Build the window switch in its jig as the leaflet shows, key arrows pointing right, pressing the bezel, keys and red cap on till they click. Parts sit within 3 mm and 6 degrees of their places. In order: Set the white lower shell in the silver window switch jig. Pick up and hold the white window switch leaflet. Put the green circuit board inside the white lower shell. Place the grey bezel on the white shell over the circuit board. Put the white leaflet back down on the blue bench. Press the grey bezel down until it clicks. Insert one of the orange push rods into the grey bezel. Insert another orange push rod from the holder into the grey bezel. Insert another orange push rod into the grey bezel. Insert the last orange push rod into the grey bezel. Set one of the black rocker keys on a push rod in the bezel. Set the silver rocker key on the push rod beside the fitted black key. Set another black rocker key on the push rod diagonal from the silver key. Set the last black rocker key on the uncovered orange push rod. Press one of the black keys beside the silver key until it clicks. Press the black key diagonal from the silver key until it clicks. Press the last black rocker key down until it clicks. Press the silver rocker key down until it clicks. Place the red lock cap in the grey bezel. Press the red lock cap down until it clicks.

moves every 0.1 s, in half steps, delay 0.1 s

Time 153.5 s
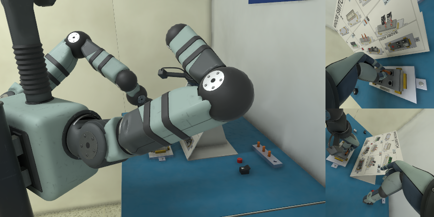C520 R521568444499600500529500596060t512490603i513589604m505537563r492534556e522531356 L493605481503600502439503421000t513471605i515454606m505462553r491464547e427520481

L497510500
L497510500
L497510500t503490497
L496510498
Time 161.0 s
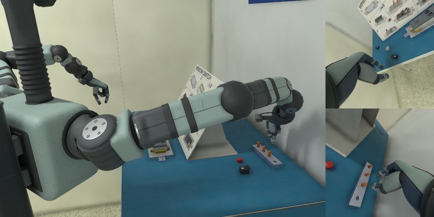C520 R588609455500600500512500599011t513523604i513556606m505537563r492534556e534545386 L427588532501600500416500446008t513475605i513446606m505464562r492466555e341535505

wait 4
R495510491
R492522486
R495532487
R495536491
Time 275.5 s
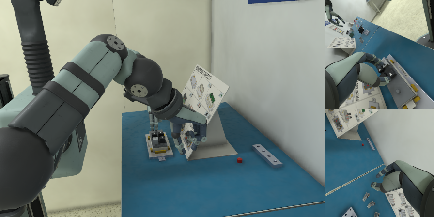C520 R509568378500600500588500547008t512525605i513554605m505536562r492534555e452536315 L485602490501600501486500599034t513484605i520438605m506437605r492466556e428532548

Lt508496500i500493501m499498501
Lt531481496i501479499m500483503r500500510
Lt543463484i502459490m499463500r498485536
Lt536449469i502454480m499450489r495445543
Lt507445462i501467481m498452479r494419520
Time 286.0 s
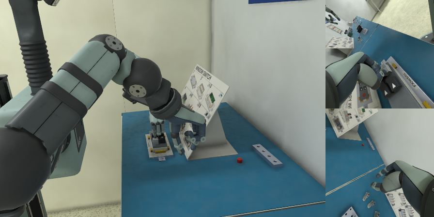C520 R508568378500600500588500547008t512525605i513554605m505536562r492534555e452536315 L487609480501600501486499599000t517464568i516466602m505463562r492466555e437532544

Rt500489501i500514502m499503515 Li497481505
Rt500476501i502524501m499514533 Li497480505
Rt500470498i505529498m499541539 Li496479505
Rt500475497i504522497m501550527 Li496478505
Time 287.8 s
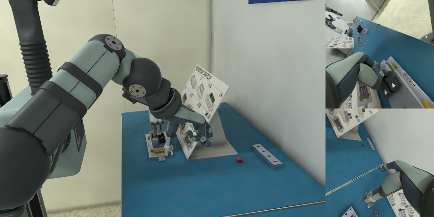C520 R509568379500600500588500547081t512491603i520586605m505589605r492534555e452535316 L487609481500600501486499599000t518463568i515464603m505463562r492466555e437532544

R524520533500498500500t500513501i500492500m500491500 L497480506i495466504e489500505
R536530549500496500500t500512500i501493499m500489500 L499442504
R544536562500496500500t500511500m500489500 L499418506500496500500i498489500
R545538570500494500500t500512500i500495499m500489500 L498426518500488498500i502513499
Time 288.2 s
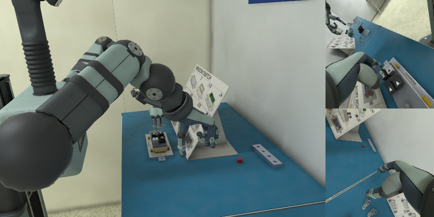C520 R515574387500600500587500549060t512505604i520576606m505579605r492534555e457533319 L488601482499600501485499599002t518463568i511435608m505463563r492466555e434530545

R547542575500494498500t500507500i500493500m500489500 L499448526500478498500i503519498
R551544575500494498500t500506500i500491500m500489500 L501470526500468500500i502517498
R553544575i500490500m500495500 L501484522500464500500i501509498
R553544573502496500500i500496500m500496500 L501492520500462500500i501506498
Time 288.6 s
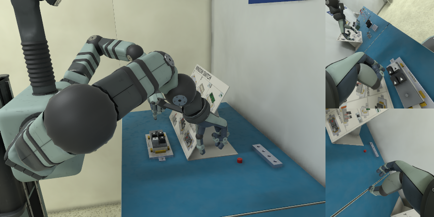C520 R528584405500600499585501553038t512515604i520566606m505565605r492534555e473528334 L488590488500600501464499593000t518463568i514456606m505463562r492466555e424530548

R551544573502494500500t500499500m500499500e560512566 L501494522500462500500e476522515
R549544573500494498500t501504499i500498499m500496499r500500499e558518570 L501494524500462500500e482532518
R549544573500494498500t500501500i500498500m500499500r500500501 L501494526500462500500i500502500e485538520
R551544573500494498500t500503500i500498500m500498500r499500500 L500496528500462500500e488534517
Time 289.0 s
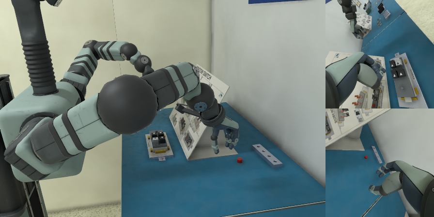C520 R540594421500600500583501556033t513517604i520563605m505562605r492534555e485530350 L488589493499600500438499579000t518463568i515460604m505463562r492466555e419536552

R551544573t500499500m500501500r500500501 L501498526500462500500e488528513
R551544573500496500500t500499500 L501498526500462500500i500499500e489520509
R549542571502494500500 L500498528500462500500e489514507
R546540566502494498500 L503496527500462498500e493514505
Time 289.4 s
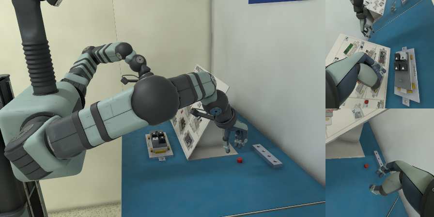C520 R551604438499600500580501560034t513516604i520562605m505563605r492534556e494536368 L489589500499600499418499558000t518463568i515460604m505463562r492466555e416541554

R543536558500496498500 L503496525500462498500e498512504
R534530549 L501498524500464500500e500508502
R525524538500498500500 L499496524502466500500
R519516527 L499496520502472500500
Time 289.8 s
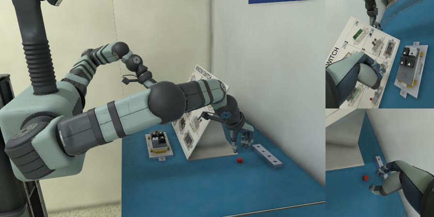C520 R560611450499600499579501562034t513516604i520562605m505563605r492534556e497543383 L490589506499600499405500533000t518463568i515460604m505463562r492466555e415544555

R510508513502498498500 L500496514500478500500
R503504504 L499498508500484500500
L499498504500490500500
hold
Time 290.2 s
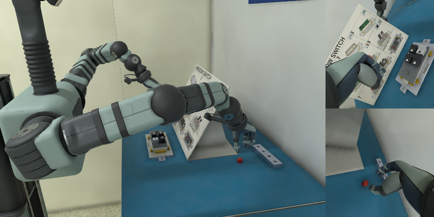C520 R561613452500600500578500562034t513516604i520562605m505563605r492534556e497545386 L490588509499600499402500520000t518463568i515460604m505463562r492466555e415543555

hold
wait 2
R499498496
R499498492 L497500496
hold
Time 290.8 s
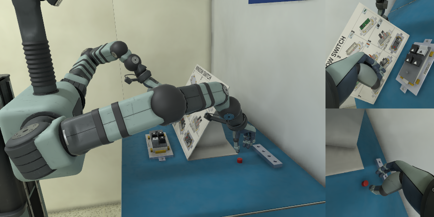C520 R561613451500600500578500562034t513516604i520562605m505563605r492534556e497545386 L490588509499600499402500520000t518463568i515460604m505463562r492466555e415543555

hold
hold
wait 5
R492512499
R488528500
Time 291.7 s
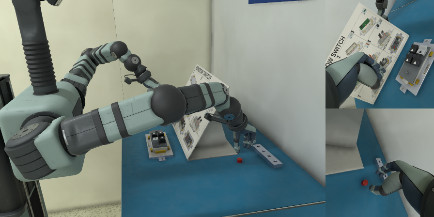C520 R561613451500600500578500562034t513516604i520562605m505563605r492534556e497545385 L490588508499600499402500520000t518463568i515460604m505463562r492466555e415543555

R490538499
R494538499
R496534498
R496524498
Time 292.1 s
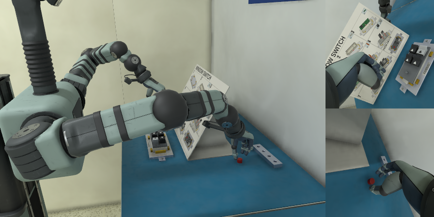C520 R560621452500600500578500562034t513516604i520562605m505563605r492534556e498549385 L490588508499600499402500520000t518463568i515460604m505463562r492466555e415543555

R496512498
R498502498
hold
hold
Rt500501500i500498500m500499500
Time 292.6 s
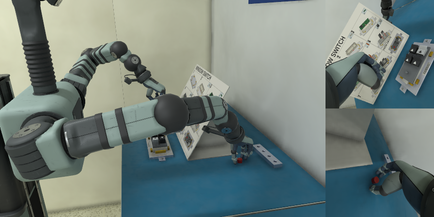C520 R560624452500600500578500562034t513516604i520562605m505563605r492534556e498550385 L490588508499600499402500520000t518463568i515460604m505463562r492466555e415543555

Rt500504500i500495500m500495500
Ri500495500
Rt500504500i500495500m500495500
Rt500503500i500495500m500495500
Rt500503500i500495500m500495500
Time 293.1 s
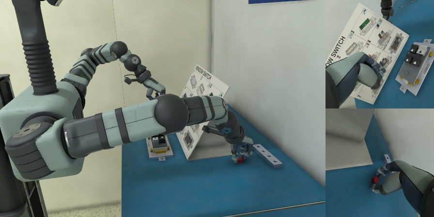C520 R560624452500600500578500562024t513520604i520557605m505557605r492534556e498550385 L490588508499600499402500520000t518463568i515460604m505463562r492466555e415543555

Rt500503500i500495500m500495500
Rt500504500i500494500m500495500
Rt500504500i500494500m500495500
Rt500504500i500494500m500495500
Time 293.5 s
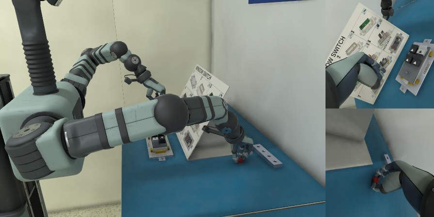C520 R560624452500600500578500562015t513524604i520550606m505551605r492534556e498550385 L490588508499600499402500520000t518463568i515460604m505463562r492466555e415543555

Rt500499500i500499500m500495500
Rt500504499i499497499m500499499
Rt501509498i499496498m500498498r500500498
hold
